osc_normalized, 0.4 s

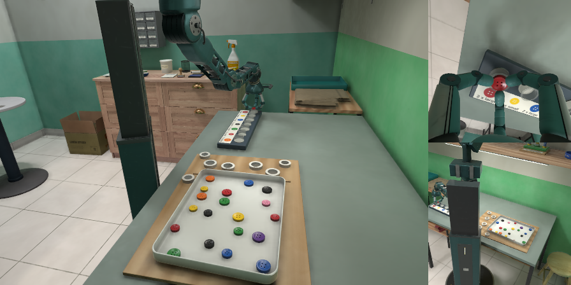R 487 431 47, 0 0 -100, -55 -84 0, 25, tips 0 -21 137, 18 10 137, -18 11 137. Base. Camera -19 -975 509, 17 90 -41, 98 -21 -4

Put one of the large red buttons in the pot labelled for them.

[0.000, 0.000, 0.000, 0.000, 0.000, 0.000, 0.60, 0.000, -0.051, 0.022, 0.060, 0.047, 0.032, -0.057, 0.044, 0.029, 0.000, 0.000, 0.000]
